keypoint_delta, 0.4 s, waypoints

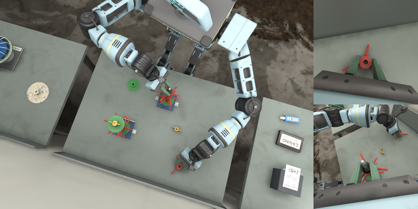R 63 931 263, 60 71 -37, -53 0 -85, 22. L 129 1141 -112, -52 71 -48, -67 0 74, 35. Camera 1960, 0 98 20, 100 0 0

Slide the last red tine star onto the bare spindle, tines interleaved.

R500503500512499519488499481 L500500500524500474477500526
